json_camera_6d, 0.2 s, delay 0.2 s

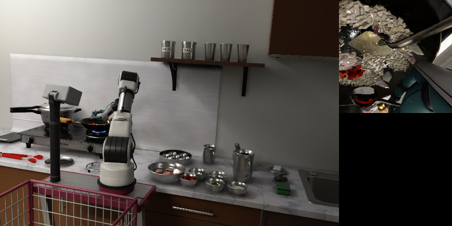R -494 11 2061, -97 -7 23, -17 89 -42, 0, tips 16 44 122, 22 56 126, 5 34 90, -10 42 110. Camera 641, 5 -98 -17
{"arm": {"position": [-0.494, 0.011, 2.061], "rotation": [0.173, 0.451, 0.876, -0.167, 0.890, -0.425], "gripper": 0.000, "thumb": [0.016, 0.044, 0.122], "index": [0.022, 0.056, 0.126], "middle": [0.005, 0.034, 0.090], "ring": [-0.010, 0.042, 0.110]}}

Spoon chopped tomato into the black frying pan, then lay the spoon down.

{"arm": {"position": [-0.488, -0.031, 2.048], "rotation": [0.158, 0.245, 0.957, 0.080, 0.962, -0.260], "gripper": 0.000, "thumb": [0.013, 0.049, 0.119], "index": [0.021, 0.052, 0.125], "middle": [0.006, 0.034, 0.093], "ring": [-0.010, 0.039, 0.108]}}
